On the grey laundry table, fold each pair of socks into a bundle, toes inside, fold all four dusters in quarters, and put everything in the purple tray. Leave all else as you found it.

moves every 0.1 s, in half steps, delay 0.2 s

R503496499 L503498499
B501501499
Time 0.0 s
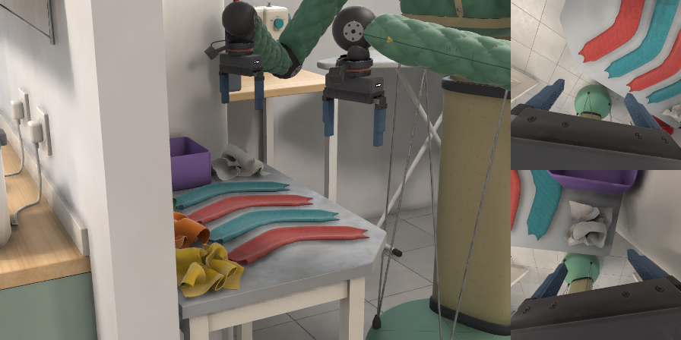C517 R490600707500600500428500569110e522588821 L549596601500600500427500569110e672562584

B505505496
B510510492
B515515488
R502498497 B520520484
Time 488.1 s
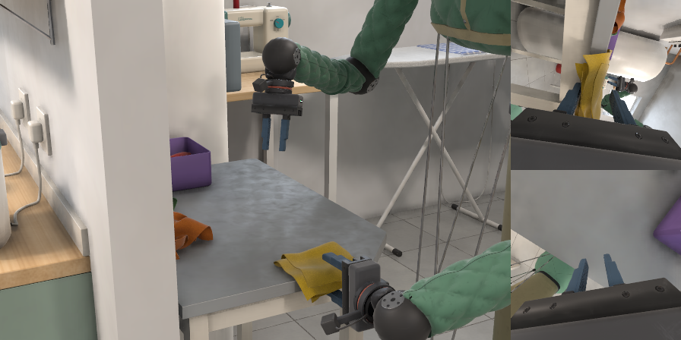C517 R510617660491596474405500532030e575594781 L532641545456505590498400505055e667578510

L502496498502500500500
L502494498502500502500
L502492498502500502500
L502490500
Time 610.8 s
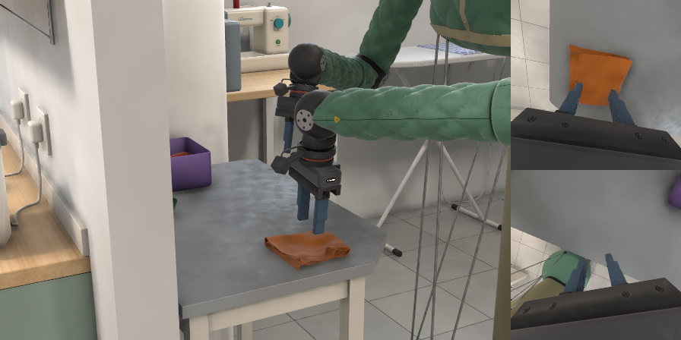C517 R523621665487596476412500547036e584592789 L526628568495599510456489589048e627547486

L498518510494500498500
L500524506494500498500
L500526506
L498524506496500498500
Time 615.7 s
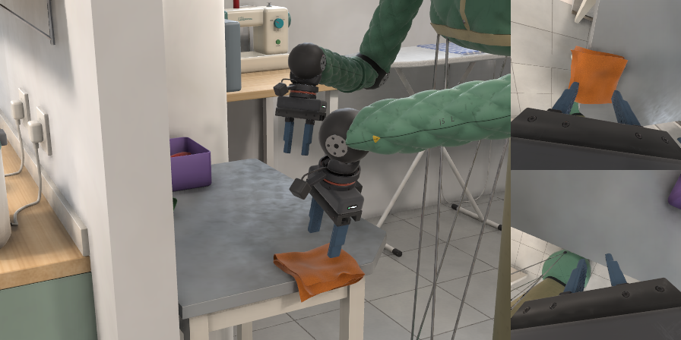C517 R523620665487596476412500547036e584591789 L530627545485595529458467585065e644534477

L515494472524500513500
L515496474524500511505
L515494476524500513500
L513494476524500513504
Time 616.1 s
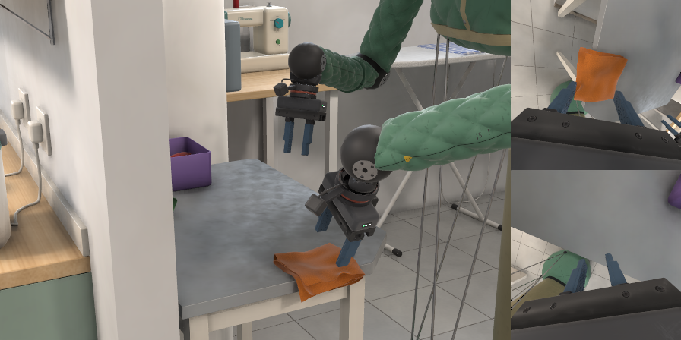C517 R523620665487596476412500547036e584591789 L533626540479588543461452579069e653528475

L513496482524500511500
L508498486524500511503
L506500490524500513500e512512504
L504502492522500513503
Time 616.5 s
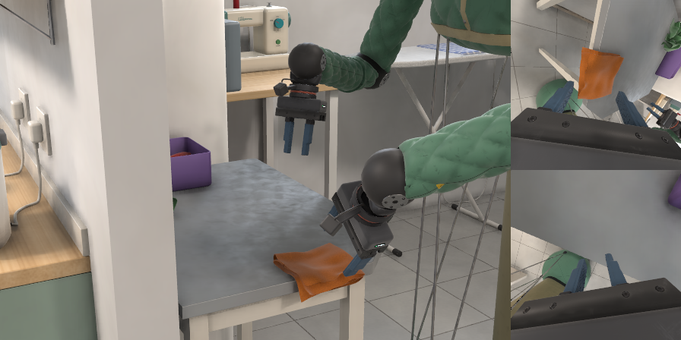C517 R523620665487596476412500547036e584591789 L536626535471577558466436569078e660526474

R500498502 L504506494522500511500
L504510496522500511503
L506516498522500511500
L506518498522500511503
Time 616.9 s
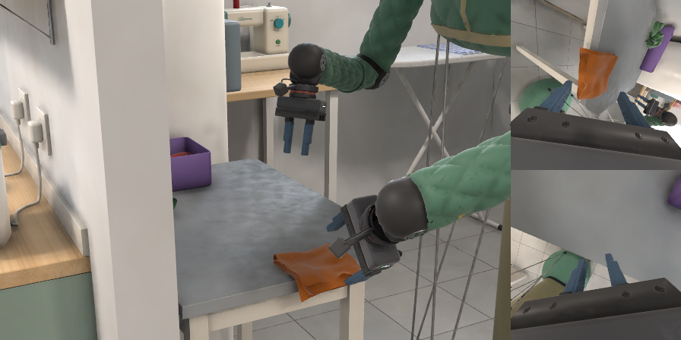C517 R523620665487596476412500547036e584592789 L537627532465562571473421555087e663528476

L504518496522500511500
L502520498522500511504
L502522498522500511500
L502520500520500511503
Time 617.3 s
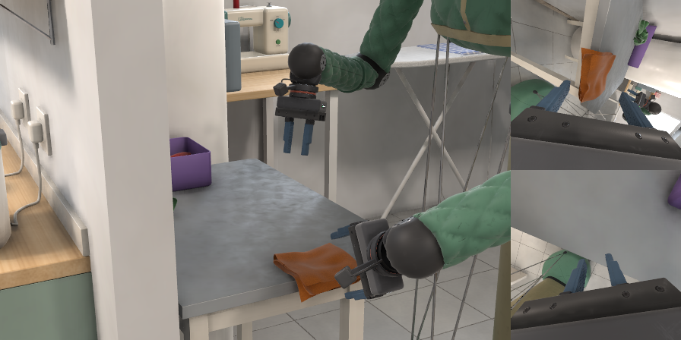C517 R523620665487596476412500547036e584592789 L537631531461548579479412543090e665537480

L504518500520500511500e501562536
L504514500522500511503e504570544
L502512500522500511500e504578550
L502508500520498511500e502572550
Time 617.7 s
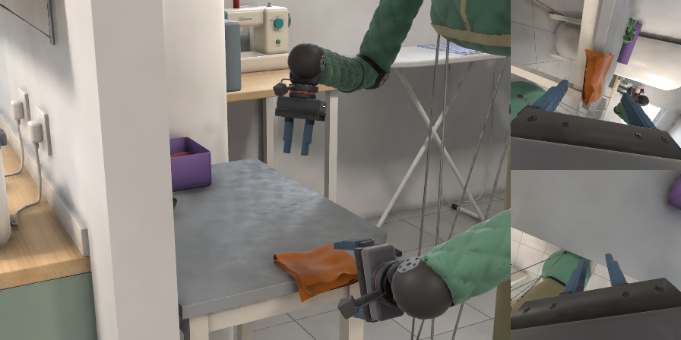C517 R523620665487596476412500547036e584592789 L538636530458530586487405527100e666549486

L502504502512498506500e499546534
L502500502504500502500
hold
hold
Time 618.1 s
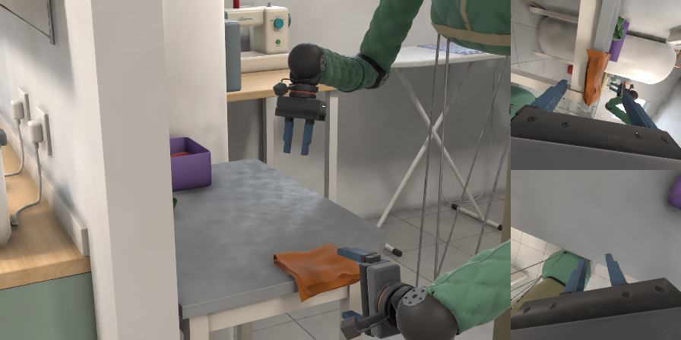C517 R523620665487596476412500547036e584591789 L538639530456517588493401516100e668561495

hold
hold
hold
L500496502
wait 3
L498498512504500502497
L493498522506500502495e495532524
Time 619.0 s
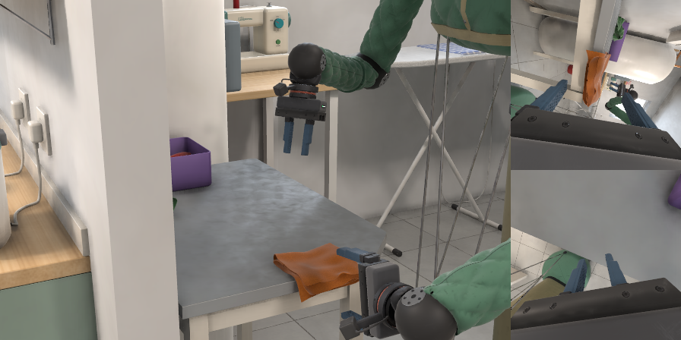C517 R523621665487596476412500547036e584591789 L538639530456517588493402516100e668561495

L489498530506500502500e497546536
L487498534506500504494e497548540
L487498536506500504500e493542534
L487498536506500504500e487532526
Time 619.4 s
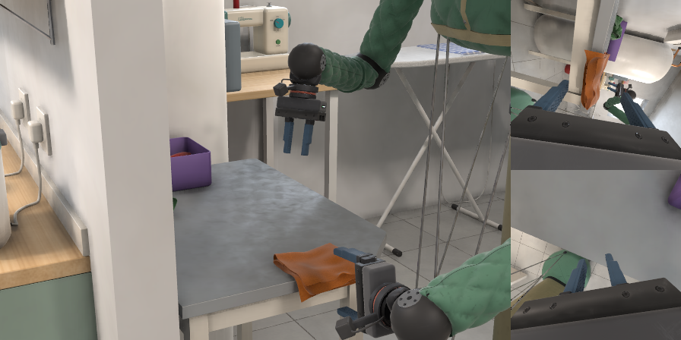C517 R523621665487596476412500547036e584592789 L537639532456514589494401513095e668567499

L487498534508500504500e485526522
L489498528508500504495
L493498524506500502500
L495498516506500502491
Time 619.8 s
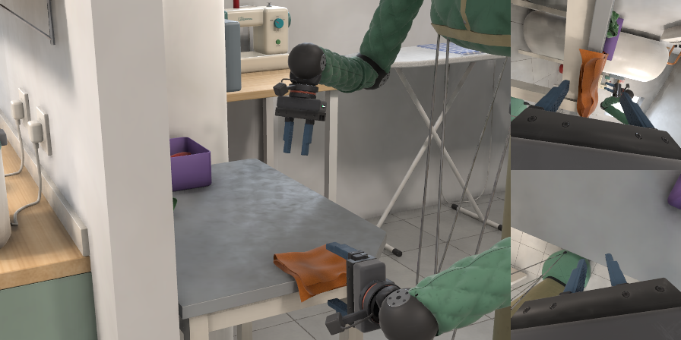C517 R523620665487596476412500547036e584592789 L533639540456508589497400507092e667573504

L500496508
L500494504502500502490e497514516
L502490502e500510512
L502488502500500500491e500504504
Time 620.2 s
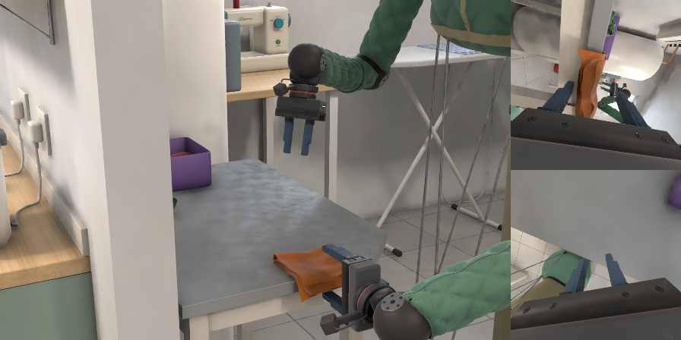C517 R523621665487596476412500547036e584592789 L532639543456503590499400503078e666576507

L502486500
L502486502500500500490
L500486502
L500488502500500500490
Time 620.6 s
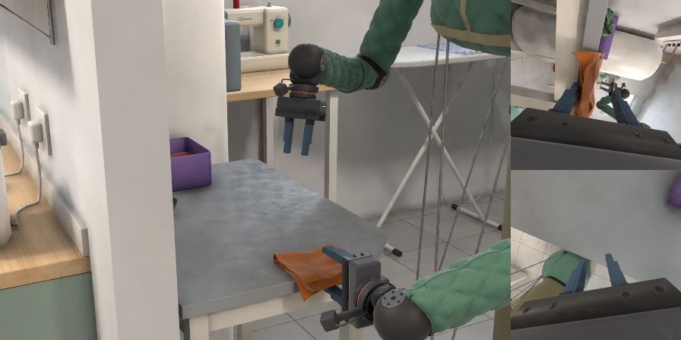C517 R523621665487596476412500547036e584592789 L532637543456503590499400503059e667577508

L502490502
L502492502500500500492
hold
L500498502498500500492
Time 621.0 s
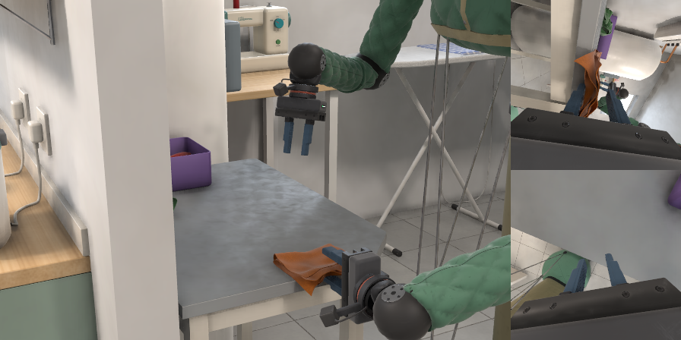C517 R523621665487596476412500547036e584592789 L532636543456503590499400503039e668576507

L502502502
L502506502500500500490
L502508504500500500490
L500508504500500500494
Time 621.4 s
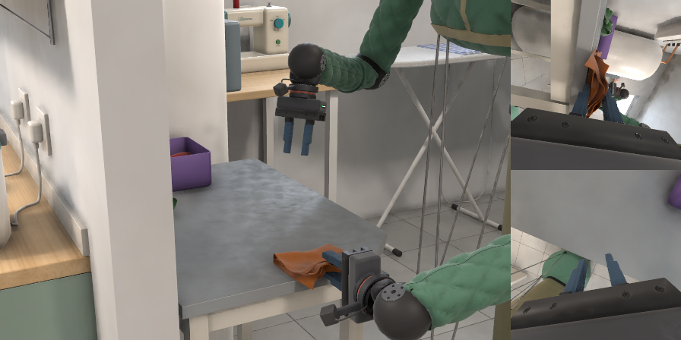C517 R523621665487596476412500547036e584592789 L532636543456504590499400503023e668576507

L500508502
L502508502500500500486
L502504502
L502502502
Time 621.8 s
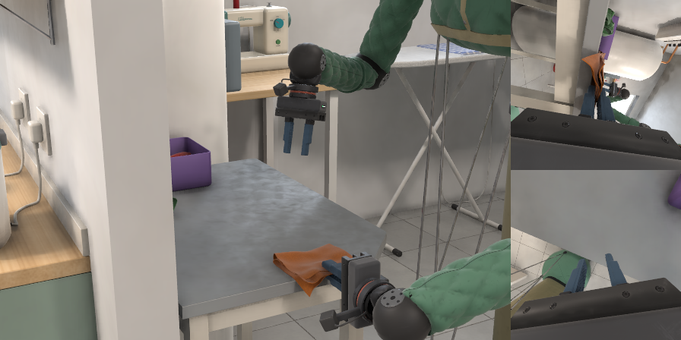C517 R523621665487596476412500547036e584592789 L532638544456503590499400503006e667577509

hold
hold
hold
L500490504492500498500
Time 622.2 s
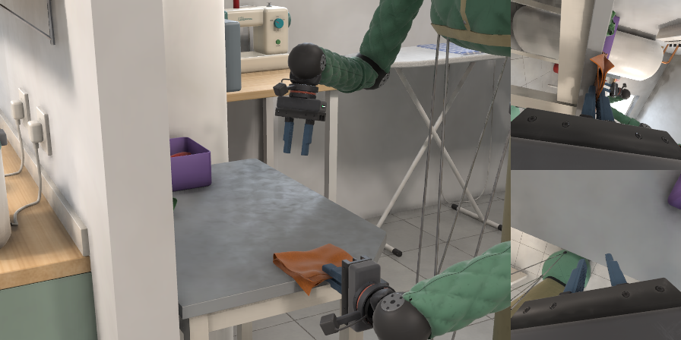C517 R523621665487596476412500547036e584592789 L532639543456503590499400503004e667578509

L500482504484500493500
L500474504480500491500
L500472506480500489500
L500470506480500489500e501454460
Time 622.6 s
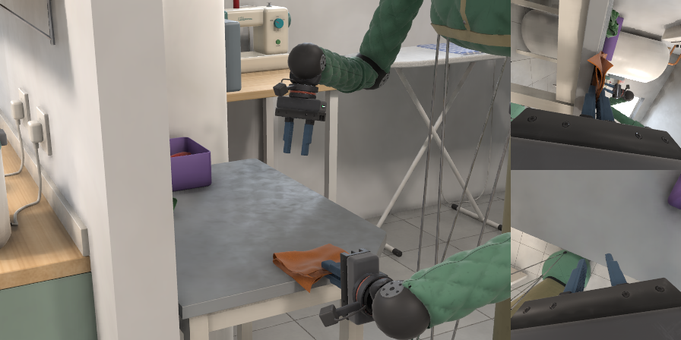C517 R523621665487596476412500547036e584592789 L531637544456511589496401510004e668575506

L500468506480500491500e497450458
L498466506480500491500
L496466506480500491500
L496462510476504491500
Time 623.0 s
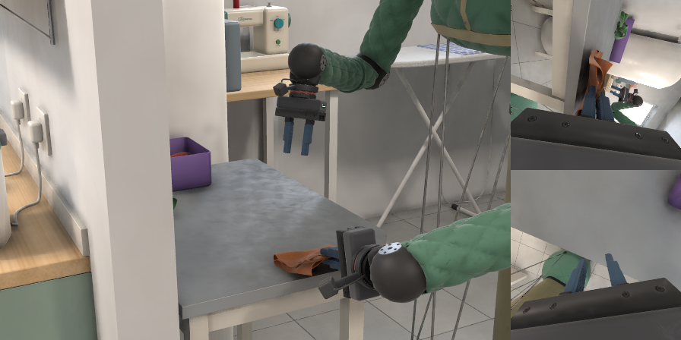C517 R523621665487596476412500547036e584592789 L531632545457527586489404524004e669565498

L496462512474508489500
L492458514472508489500
L489454516470508489500
L487452518470510489500
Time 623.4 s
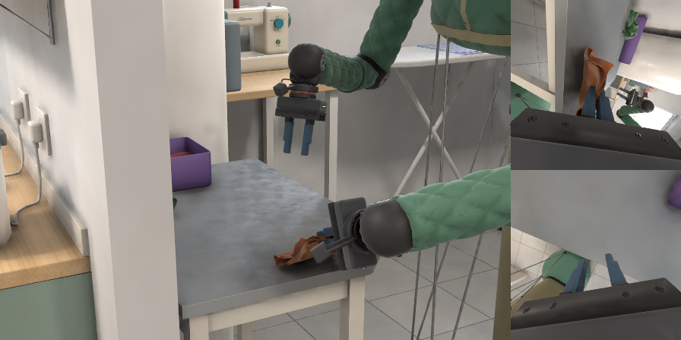C517 R523621665487596476412500547036e584592789 L530624547463544582483410541004e667554489

L485452520472510489500
L483450523472510489500
L483450527470510491500
L481454527470508491500
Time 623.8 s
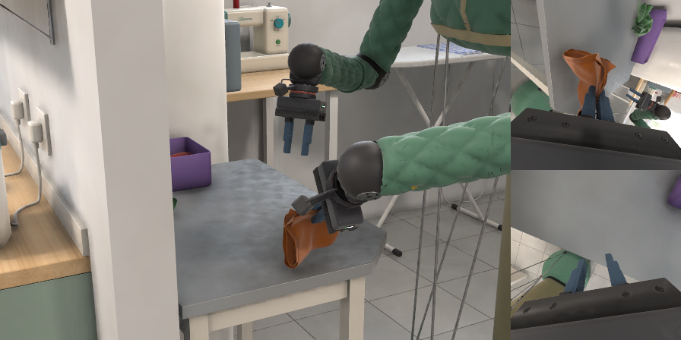C517 R523621665487596476412500547036e584592789 L526615550472563572479422560004e660543482

L479454529472508489500
L479458529472510489500
L477460531472512491500
L475464533474516495500
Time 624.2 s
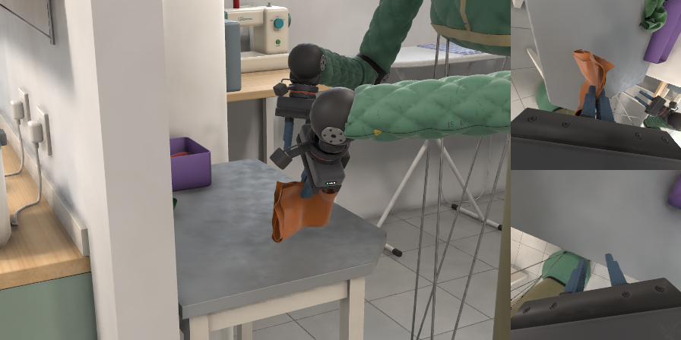C517 R523621665487596476412500547036e584592789 L522606556481578559479438575004e650539480

L473466537476522499500
L470468543476526501500
L466468547476526501500
L464468551478526501500
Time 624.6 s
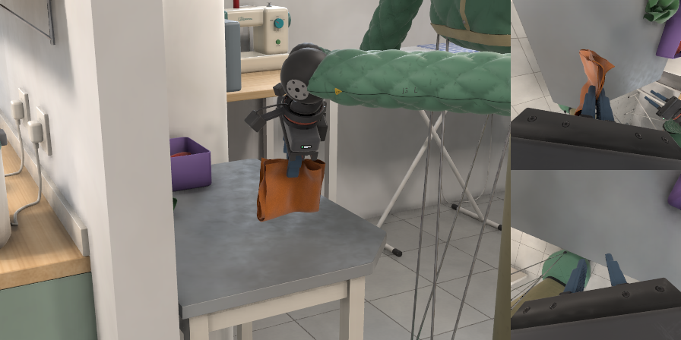C517 R523621665487596476412500547036e584592789 L516599563490589546488454588004e636541481

L460468555478526503500e401510529
L458470559478526503500
L458472559478526501500
L456474561478526501500
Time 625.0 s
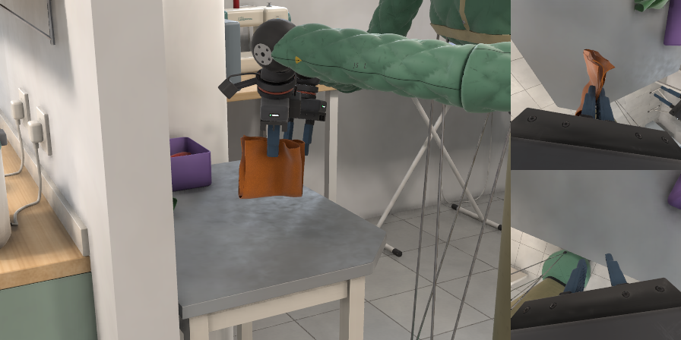C517 R523621665487596476412500547036e584592789 L509593572496594533504467594004e618544486

L454476562478526503500
L454478562478526503500
L452480562476526503500
L452484560478526503500
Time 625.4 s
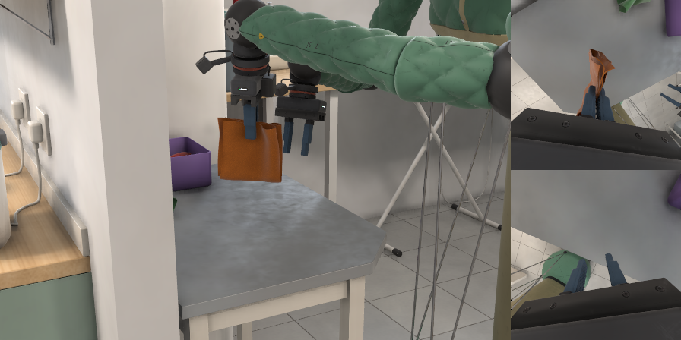C517 R523621665487596476412500547036e584592789 L497588586500599516525484595004e597546495

L452488560478526503500
L452492560482524507500
L452494560486522510500
L450494560488522512500
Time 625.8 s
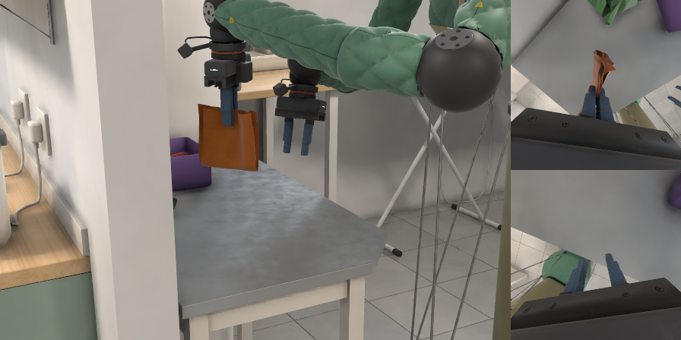C517 R523621665487596476412500547036e584592789 L486586599499600500543500590004e576544507

L446494562488522512500e430484558
L446492562488522512500e432480558
L444492564488522512500e436482562
L444494564488522512500e440484564
